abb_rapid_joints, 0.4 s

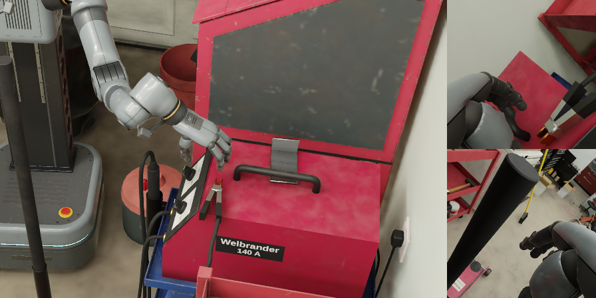R joints 102 35 -55 73 -113 96 -125, 585 60 1146, 0 0 -100, 100 0 0, 96, tips 17 -13 122, 29 106 124, 6 107 125, -18 107 121. L joints 51 26 20 65 -34 -98 41, 608 572 982, -12 16 -98, -28 -95 -12, 66, tips 17 -6 124, 27 -87 125, 6 -88 124, -16 -88 121. Torso joints 561. Camera 1878 532 2215, -73 5 -68, 1 100 6
T_ROB_R: MoveAbsJ [102.0,35.0,-54.5,73.0,-112.7,96.2,-124.9], vmax, fine, tool0;
T_ROB_R: g_MoveTo 96.0;
T_ROB_R: Set_thumb [16.8,-12.7,121.9];
T_ROB_R: Set_index [29.1,105.9,123.5];
T_ROB_R: Set_middle [5.6,107.0,124.6];
T_ROB_R: Set_ring [-18.0,106.8,121.1];
T_ROB_L: MoveAbsJ [50.6,26.4,19.9,65.1,-33.5,-98.3,40.5], vmax, fine, tool0;
T_ROB_L: g_MoveTo 65.6;
T_ROB_L: Set_thumb [17.1,-5.7,123.9];
T_ROB_L: Set_index [27.3,-87.4,124.9];
T_ROB_L: Set_middle [5.6,-88.1,124.4];
T_ROB_L: Set_ring [-16.3,-88.1,121.1];
Set_torso [561.1];

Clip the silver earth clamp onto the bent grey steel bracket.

T_ROB_L: MoveAbsJ [58.1,29.1,16.8,45.2,-32.5,-88.8,47.8], vmax, fine, tool0;
T_ROB_L: g_MoveTo 66.0;
T_ROB_L: Set_thumb [17.2,-5.3,123.9];
T_ROB_L: Set_index [27.2,-87.7,124.9];
T_ROB_L: Set_middle [5.6,-88.3,124.5];
T_ROB_L: Set_ring [-16.7,-87.9,121.1];
